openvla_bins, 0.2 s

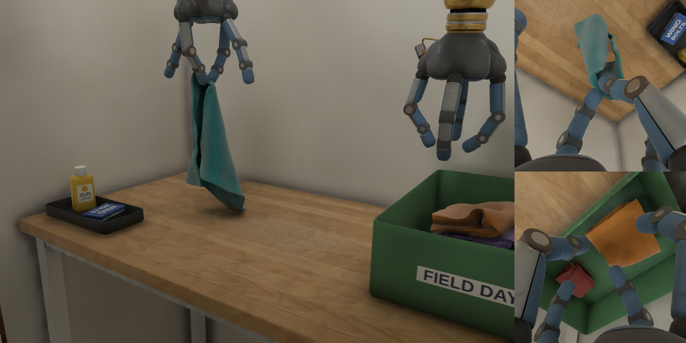R 337 -55 753, 1 95 32, 87 15 -47, 42, tips 0 -32 179, 70 0 179, 0 30 179, -70 0 179. L -105 -202 906, 0 97 24, -66 18 -73, 3, tips 0 11 180, 116 0 177, -4 -12 179, -129 0 171. Base. Camera 339, 0 -97 -25

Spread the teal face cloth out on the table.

107 128 131 144 113 122 55 128 128 128 128 128 128 128 128 128 128 128 128 128 128 127 128 120 126 0 128 128 128 128 128 128 128 128 128 128 128 128 128 128 128
